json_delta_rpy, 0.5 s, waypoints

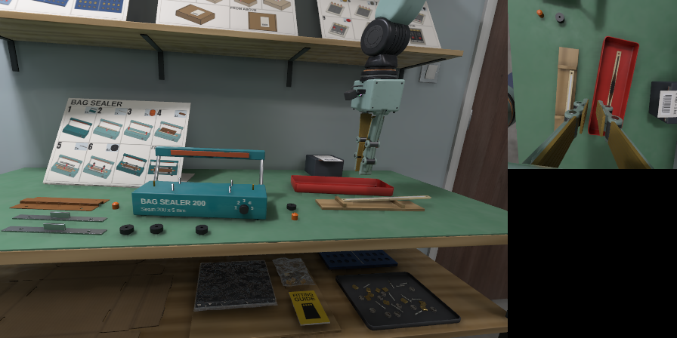R 118 -544 99, -4 -9 -100, -12 -99 9, 22. Base. Camera 541 102 237, -14 -96 -23, -99 13 4

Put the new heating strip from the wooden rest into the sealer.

{"arm": {"position": {"x": -31.0, "y": 67.3, "z": -23.7}, "rotation": {"roll": 5.1, "pitch": 1.3, "yaw": 0.9}}, "base": {"forward": -0.1, "left": 0.1, "turn_left": 0.0}}
